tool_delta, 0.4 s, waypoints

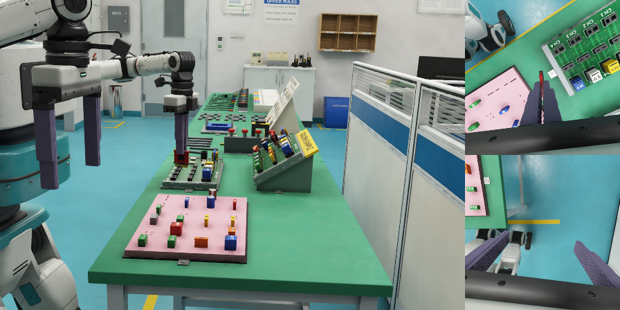R -250 220 774, 0 100 0, -19 0 -98, 128. L -142 342 1453, 0 100 0, 42 0 91, 5. Base. Camera 1280, 1 24 97, 100 -3 0

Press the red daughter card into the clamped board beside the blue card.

R500500500 L525608500499500409496 B500500500
